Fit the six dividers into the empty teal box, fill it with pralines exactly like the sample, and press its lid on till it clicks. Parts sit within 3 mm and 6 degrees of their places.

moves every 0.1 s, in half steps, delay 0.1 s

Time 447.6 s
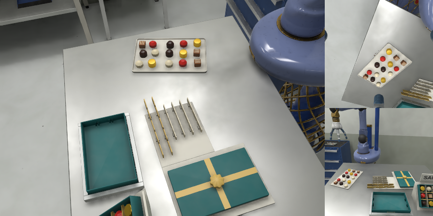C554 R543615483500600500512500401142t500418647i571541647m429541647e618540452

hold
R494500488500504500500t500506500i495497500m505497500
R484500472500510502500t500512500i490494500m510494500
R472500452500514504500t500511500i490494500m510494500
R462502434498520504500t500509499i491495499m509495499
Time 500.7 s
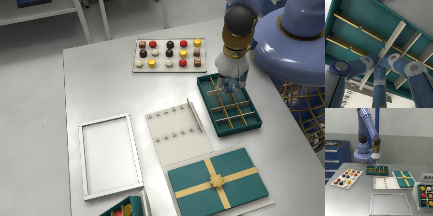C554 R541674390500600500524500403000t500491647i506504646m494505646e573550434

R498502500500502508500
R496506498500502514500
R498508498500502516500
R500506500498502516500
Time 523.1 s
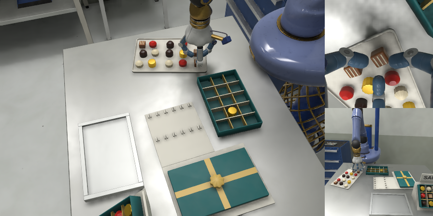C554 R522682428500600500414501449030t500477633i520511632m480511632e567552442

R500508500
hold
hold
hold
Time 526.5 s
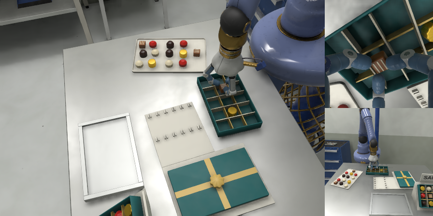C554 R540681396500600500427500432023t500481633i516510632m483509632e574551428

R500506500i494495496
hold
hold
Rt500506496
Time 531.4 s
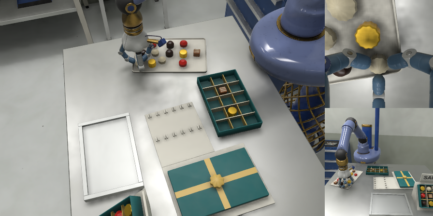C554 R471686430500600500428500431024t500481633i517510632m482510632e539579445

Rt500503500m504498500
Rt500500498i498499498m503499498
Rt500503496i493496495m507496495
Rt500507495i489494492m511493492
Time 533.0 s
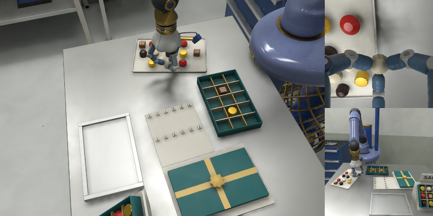C554 R499677418499600500442500418021t500482632i516509632m484509633e555561442

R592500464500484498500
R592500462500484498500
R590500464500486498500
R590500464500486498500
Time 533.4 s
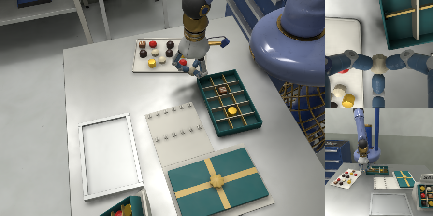C554 R519677411499600500452500412021t500482632i516509632m484509633e565554439

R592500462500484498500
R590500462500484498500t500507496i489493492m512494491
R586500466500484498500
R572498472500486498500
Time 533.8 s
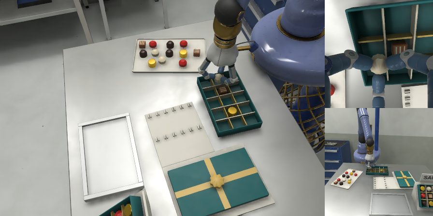C554 R539677403499600500462500407021t500482632i516509632m484509633e574549435

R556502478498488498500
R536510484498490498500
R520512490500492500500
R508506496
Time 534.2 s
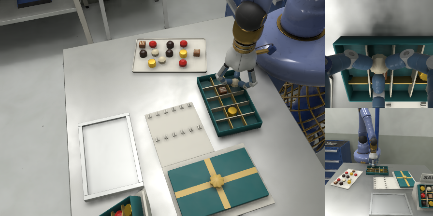C554 R550679398500600500471500404021t500482633i517509632m484509632e579547433

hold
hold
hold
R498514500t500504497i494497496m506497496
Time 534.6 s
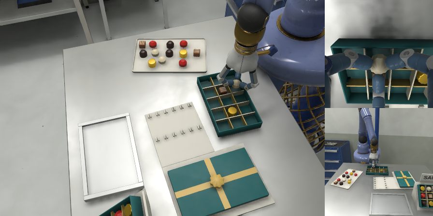C554 R550679398499600500472500404021t500482633i517509632m484509632e579548433

R496524500t500500499i499500500m501500500
R496520498t500499500i501500500m499500500
R500508500t500498500i502501500m498501500
Rt500497501i503502500m497502500
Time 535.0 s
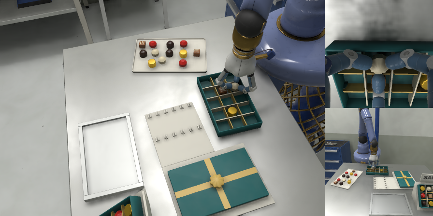C554 R550683398500600500472500404021t500481632i517509632m484509632e576549431

R500498500t500495500i504503500m497502500
R500490500
R498484500t500498500i501501500
R490482506500502498500m499501500
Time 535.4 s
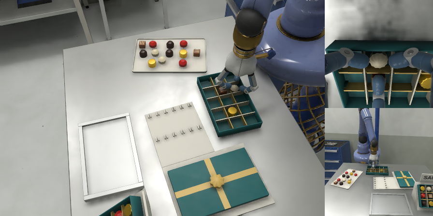C554 R550682398499600500472500404030t500477632i521511632m481511632e576549431

R478482510500506498500
R458486520500508500500
R440492528500508500500
R426498538500510500500
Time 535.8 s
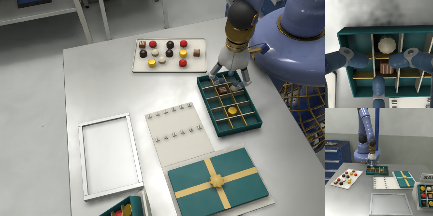C554 R543678401500600500468500405031t500476633i520511632m480511632e576548434

R416500542500510500500
R412498542500510500500
R412498542500510502500
R412500542500510502500
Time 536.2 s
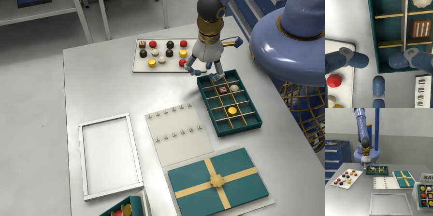C554 R524678410501600500461500408031t500476633i520511632m480512632e568552438

R414500542502510502500
R412500542502510502500
R412500542500510502500
R412498542500510502500
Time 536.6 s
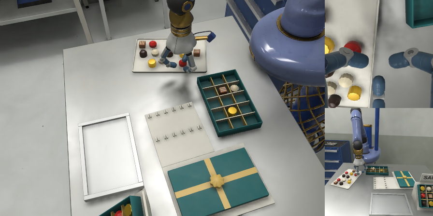C554 R505678419501600500454500411031t500476633i520511632m480512632e559557442

R412498542500510502500
R424500536500510502500
R436500530500508502500
R456500522500508502500
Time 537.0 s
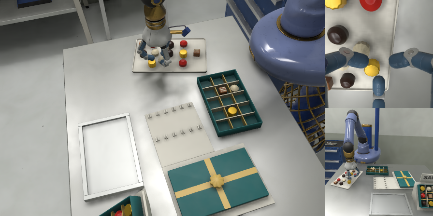C554 R488678427501600500448500415031t500476633i520511632m480512632e550564446

R474500514500506502500
R488500506
hold
hold
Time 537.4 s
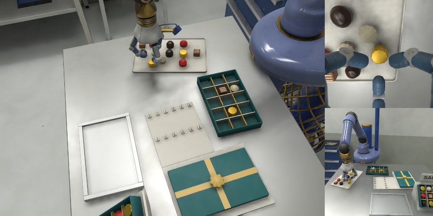C554 R482678430500600500445500417031t500476633i520511632m480512632e547568447

hold
R500516498
R500532498
R500532498
R500518500
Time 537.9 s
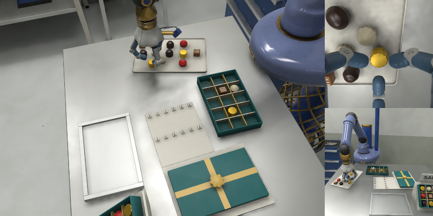C554 R483682429500600500445500417031t500476633i520511632m480512632e545570447

R502508500
hold
R500500500
hold
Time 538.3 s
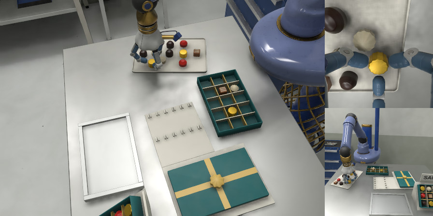C554 R483684429500600500445500417031t500476633i520511632m480512632e544571447

Rt500503500i498499500m502499500
Rt500506500i496498500m504498500
Ri496498500m504498500
Rt500504500i496498500m504498500
Rt500503500i496498500m504498500
Rt500499500i499500500m500499500
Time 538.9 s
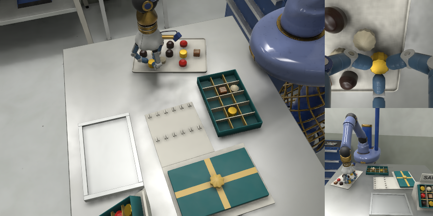C554 R483684429500600500445500417021t500482633i516509632m483510633e544571447

Rt500502498i496498497m504497497
hold
R500500500t500504498i495497497m506497497
R500488500t500504498i494497497
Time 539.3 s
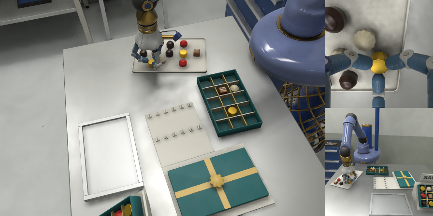C554 R483684429500600500445500417020t500482633i516509632m484509633e544571447

R502476500t500505497m507497496
R512466498i493496496m508496495
R524466492t500506497i492495495
R546474484t500506496i491495494m509495494
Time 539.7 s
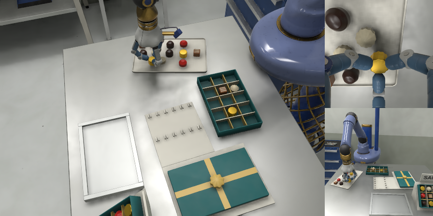C554 R483680429500600500445500417020t500482633i516509633m484509633e547568447

R566484478
R586492472500498500500t500507495i489494493m510494493
R596498470
R600500469500498498500t500508495i488493492m512493492
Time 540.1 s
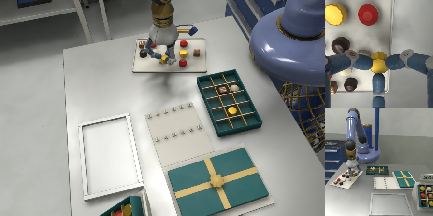C554 R497676425499600500445499416020t500482632i516509633m484509633e556559445

R600500469
R600500467
R600500467500498498500
R598500468
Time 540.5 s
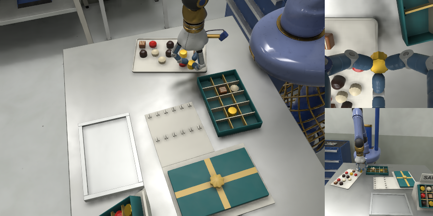C554 R519676418499600500446499416020t500482633i516509633m484509633e568552442

R598500468
R588500470
R572500476500498498500
R550506484
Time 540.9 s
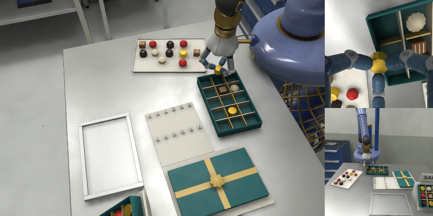C554 R540676411499600500447499415020t500482633i516509633m484509633e579547439

R532512488
hold
R504502498
hold
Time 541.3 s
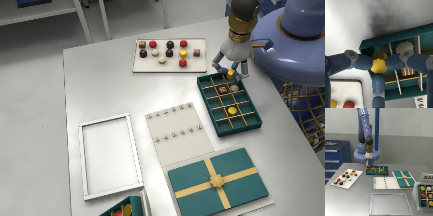C554 R547678408500600500447500415020t500482633i516509633m484509633e581546437

hold
R498518500t500507496i491495494m510495494
R498532500t500502499i497498498m504498498
R498524500t500499500i501500500m499500500
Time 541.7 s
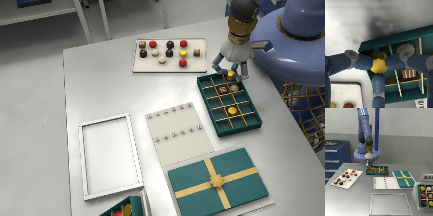C554 R547680408500600500447500415020t500482633i516509633m484509633e579547437

Rt500498500i501501500m499501500
R500502502t500497500i502501500m498501500
R500500500t500497500i503502500m497502500
R500492500t500495501i504502500m496502500
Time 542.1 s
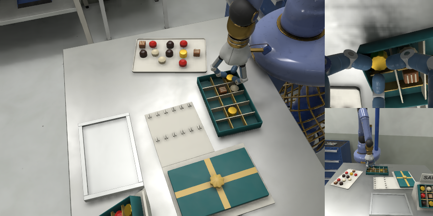C554 R547682408500600500447500415023t500481632i517510633m483510633e577548435

R500484502t500495501
R492482508
R480486516500498500500t500499500
R464492532500496500500
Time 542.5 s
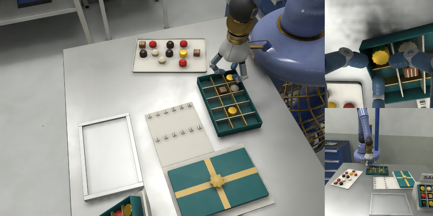C554 R546679409500600500447500415031t500476633i520511633m479511633e579547437

R450496548
R436498560500496500500
R430498564m501500500
R428498566502496500500
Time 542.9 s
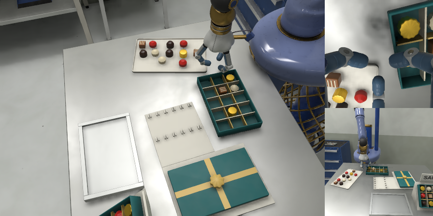C554 R534679420500600499450500413031t500476633i520511633m479511633e575548442

R426500568
R426500568500496502500
R426500570500496502500
R426498570
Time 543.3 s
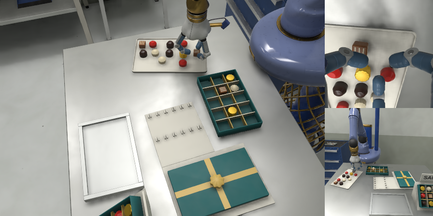C554 R518679435500600499453500412031t500476633i520511633m480511633e567551449

R428498566502498502500
R436500560502496502500
R446500550500496500500
R462500534
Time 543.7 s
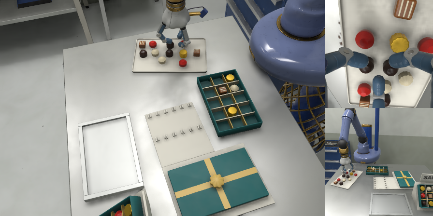C554 R503679448501600500455500411031t500476633i520511633m480511633e560556456

R478500520500498502500
R490498508
hold
R500500500
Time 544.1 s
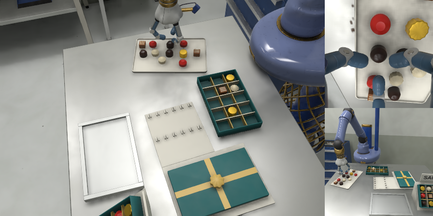C554 R499678452500600500456500410031t500476633i520511633m480511633e557559459

hold
R500502500
R500522500
R500540500
R500536500
R500520500
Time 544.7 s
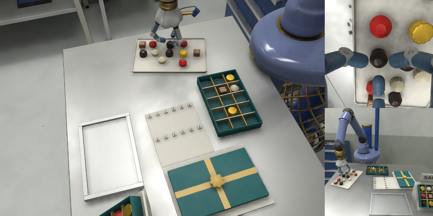C554 R499683452500600500456500410031t500476633i520511633m480511633e555561459

R500508500
hold
hold
hold
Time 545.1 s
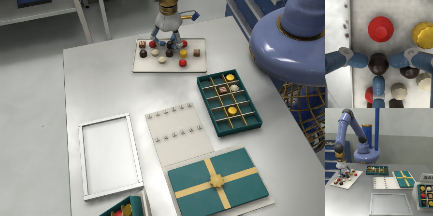C554 R499686452500600500456500410031t500476633i520511633m480511633e553562459

Rt500505500i495498500m505497500
hold
Rt500505500i495498500m505497500
Rt500504500i495497500m505497500
Rt500500499i498499498m502499498
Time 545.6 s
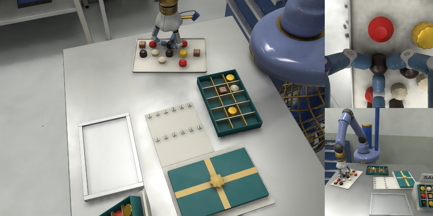C554 R499686452500600500456500410022t500481633i516510633m484509633e553562459

Rt500503497i494496495m507496495
Rt500507495i489494492m511494492
Rt500508495i488493492m512493491
R502494500
R500482500
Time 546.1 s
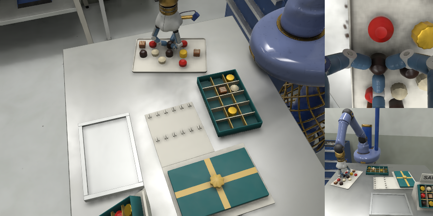C554 R499686452500600500456500410021t500480633i516509633m484508633e553562459

R504470496
R508464486
R520470470
R532480450
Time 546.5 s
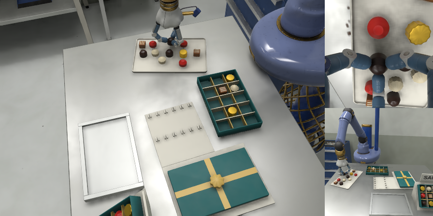C554 R500680451500600500456500410021t500480633i516509633m484508633e557559458

R544488432
R552494420
R556500412
R556500412
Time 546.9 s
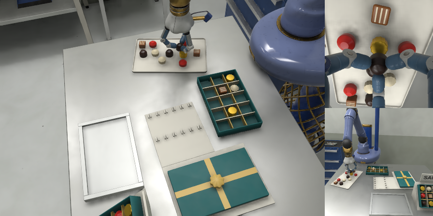C554 R509677437500600500456500410021t500480633i516509633m484508633e563554451

R556500412
R556500412
R556500412
R558500412
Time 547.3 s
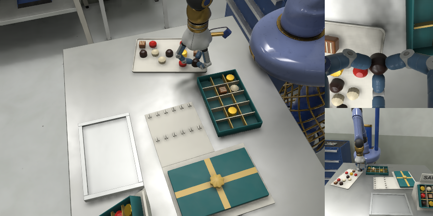C554 R521677418500600500456500410021t500480633i516509633m484508633e567552442

R558500410
R558498410
R552498418500502500500
R546500428
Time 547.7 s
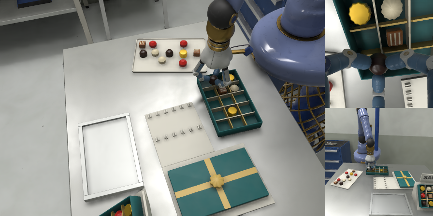C554 R534677399500600500456500410021t500480633i516509633m484508633e572551433

R534504446
R522510464
R512510480
R506506492
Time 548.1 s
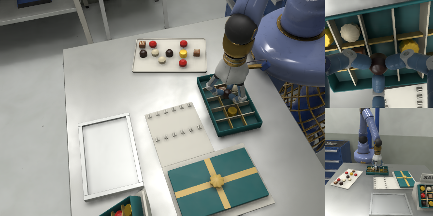C554 R542678387500600501455500411021t500480633i516509633m484508633e573552427

hold
hold
hold
R498514502t500504497i494497496m506496496
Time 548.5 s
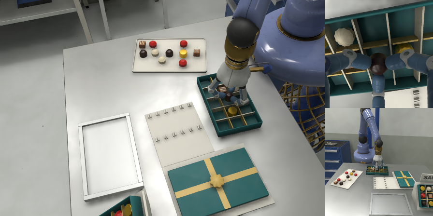C554 R542679385500600500455500411021t500480633i516509633m484508633e573552426

R496526502t500501500i499500500m501500500
R498522500t500499500i501500500m499501500
R500510500t500498500i502501500m498501500
Rt500497500i503501500m497501500
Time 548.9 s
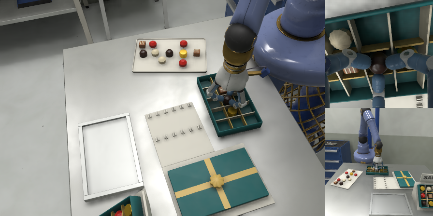C554 R542683386500600500455500411022t500480633i516509633m484509633e571554424

R500498500t500497500i504502500m496503500
R500490500
R498482502
R492480512500498500500
